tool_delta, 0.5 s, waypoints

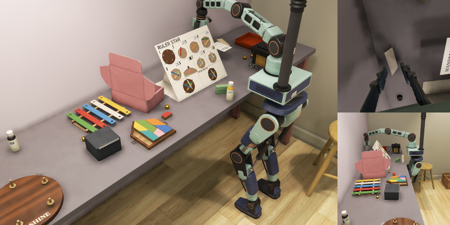R 172 1073 2252, -12 98 -13, 78 1 -62, 46. Base. Camera 1124, -1 59 81, 100 2 0

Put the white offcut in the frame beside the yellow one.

R503501511500500500500 B500500500
